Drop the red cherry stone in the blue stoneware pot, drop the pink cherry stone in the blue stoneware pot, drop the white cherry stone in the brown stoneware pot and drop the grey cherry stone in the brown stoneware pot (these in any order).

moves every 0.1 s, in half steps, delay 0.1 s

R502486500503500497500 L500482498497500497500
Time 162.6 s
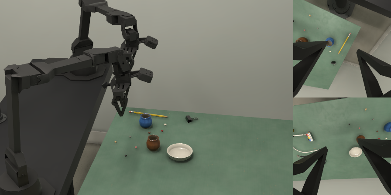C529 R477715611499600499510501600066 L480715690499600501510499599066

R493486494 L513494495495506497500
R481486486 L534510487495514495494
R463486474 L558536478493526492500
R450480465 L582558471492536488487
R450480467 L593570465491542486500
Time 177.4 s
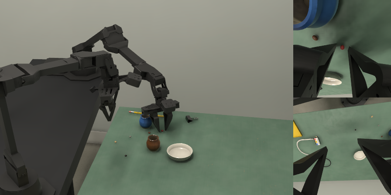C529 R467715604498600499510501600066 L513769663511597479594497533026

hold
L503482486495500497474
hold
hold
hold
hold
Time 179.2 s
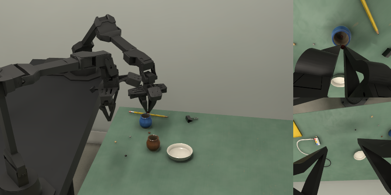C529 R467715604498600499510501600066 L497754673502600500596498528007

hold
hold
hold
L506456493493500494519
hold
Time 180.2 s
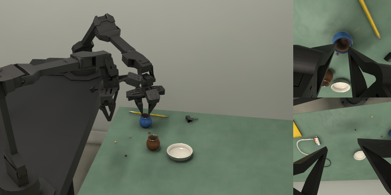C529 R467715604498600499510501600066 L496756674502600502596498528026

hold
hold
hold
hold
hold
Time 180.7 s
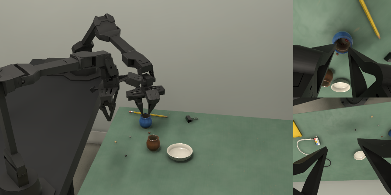C529 R467715604498600499510501600066 L496756674502600502596498528026

hold
hold
hold
L494440478491500494500
L483426464489500494500
L462428437487502493500
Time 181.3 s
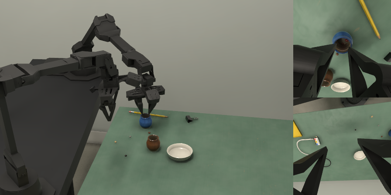C529 R467715604498600499510501600066 L496755673502600502596498528026

L440446416487504495500
L430488407487506495500
L429532411490506498500
L444558429490506498500
L461564445488504497500
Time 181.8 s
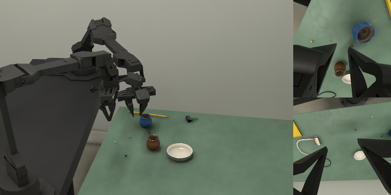C529 R467715604498600499510501600066 L484754659504600497597497526026

L482552461
L492540478
L496522489
L497506493496500499500
hold
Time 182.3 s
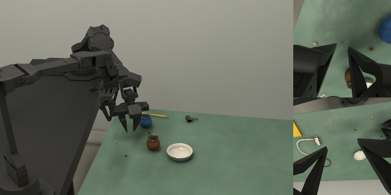C529 R467715604498600499510501600066 L481764654504600493597497525026

hold
L498496489
L501504488
L501508486
L502500482
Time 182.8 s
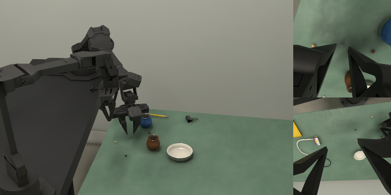C529 R467715604498600499510501600066 L481767654504600494597498525026

L502492482492500498500
hold
hold
hold
L500482490496500499474
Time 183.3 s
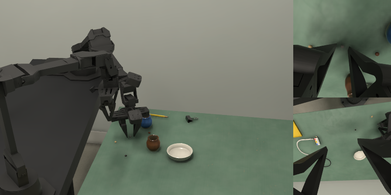C529 R467715604498600499510501600066 L481769653504600493597498525026

hold
hold
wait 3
L505460487491500496500
L510438484485500495500
L522410472473498490500
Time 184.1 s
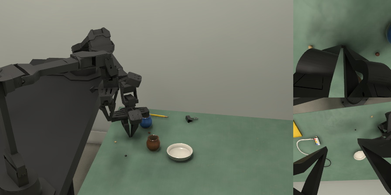C529 R467715604498600499510501600066 L481769653504600493597498525006

L537384461460496485500
L558372447450496483500
L572378440447494482500
L584398432448494483500
L587414427447494480500
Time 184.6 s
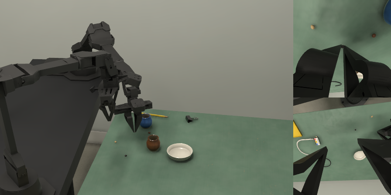C529 R467715604498600499510501600066 L488758646511595472596497527006

L586436424447494480500
L575476434450494483500
L556496451462496488500
L538496467472496490500
L520496484
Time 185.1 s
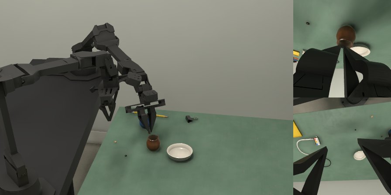C529 R467715604498600499510501600066 L502753634522581446595496532006

hold
hold
hold
L503488497496500499520
hold
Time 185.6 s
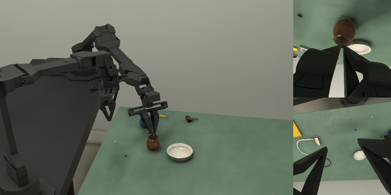C529 R467715604498600499510501600066 L504754633523579443594496533006

hold
hold
hold
hold
hold
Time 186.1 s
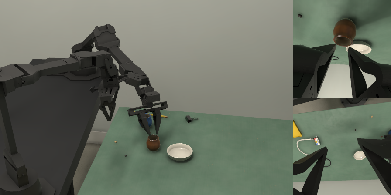C529 R467715604498600499510501600066 L503754633523579443594496532026

L502462502497500497503
L498434508497500497530
L493398515
L489356522493500496511
L483344533
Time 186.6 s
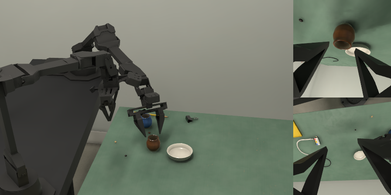C529 R467715604498600499510501600066 L502752635522581445595496532066

L478360544
L478390544
L484416537
L493434523
L499444512
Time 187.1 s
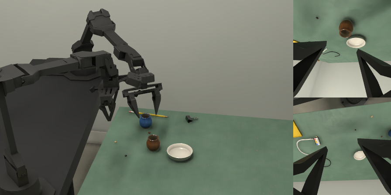C529 R467715604498600499510501600066 L497738644522580445595496532066

hold
hold
hold
hold
hold
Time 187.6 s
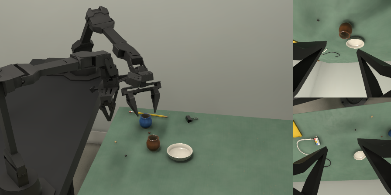C529 R467715604498600499510501600066 L497738644522581445595496532066

hold
hold
hold
hold
hold
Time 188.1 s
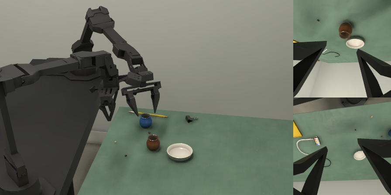C529 R467715604498600499510501600066 L497738644522581445595496532066

hold
hold
hold
hold
hold
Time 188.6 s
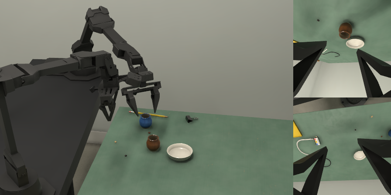C529 R467715604498600499510501600066 L497738644522581445595496532066

done
